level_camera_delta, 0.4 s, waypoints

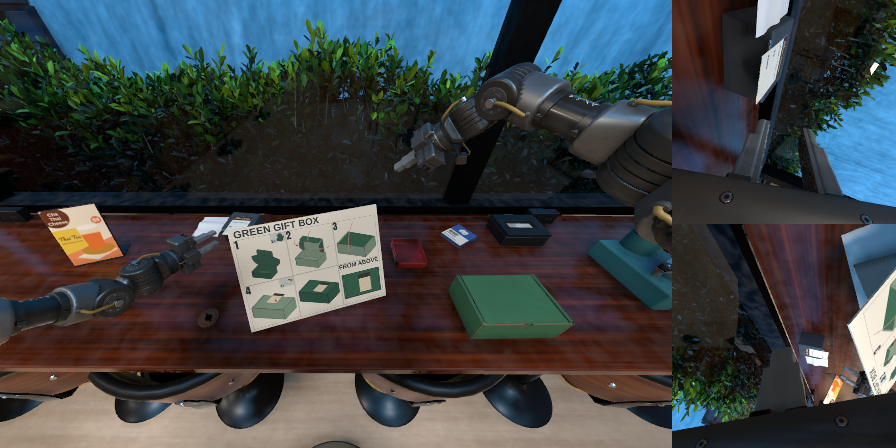R 184 290 602, -55 74 38, -5 42 -90, 0. L -410 518 540, 43 20 88, 2 -98 21, 30. Base. Head 0 40. Camera 652, 0 64 77, 100 0 0

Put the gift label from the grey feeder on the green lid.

R501500500500500500501 L487505530500500500500 B500500499 E498500
